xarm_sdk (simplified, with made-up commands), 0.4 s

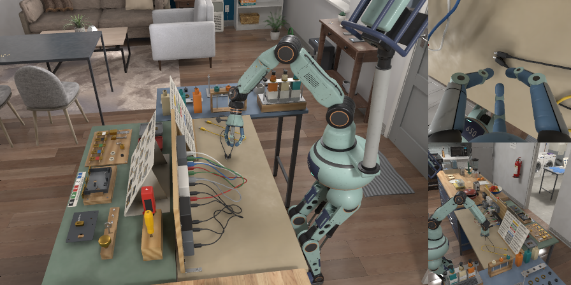R 456 -126 924, 17 44 -88, -30 -83 -47, 27, tips 0 -21 146, 18 11 147, -19 11 146. Base. Camera 701 1352 1965, -8 -82 -57, -99 11 -2
arm.set_servo_cartesian([456.2, -126.0, 924.5, -152.0, -0.6, -20.1])
arm.set_gripper_position(159)
arm.move_thumb(0.0, -20.9, 146.3)
arm.move_index(18.2, 10.6, 146.6)
arm.move_middle(-18.9, 11.1, 146.2)
base.move(0.0, 0.0, 0.0)

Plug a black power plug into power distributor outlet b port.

arm.set_servo_cartesian([463.0, -107.5, 897.7, -152.0, -0.6, -20.0])
arm.set_gripper_position(156)
arm.move_thumb(0.0, -21.0, 146.2)
arm.move_index(18.2, 10.7, 146.6)
arm.move_middle(-19.0, 11.0, 146.1)
base.move(0.1, 0.0, 0.0)
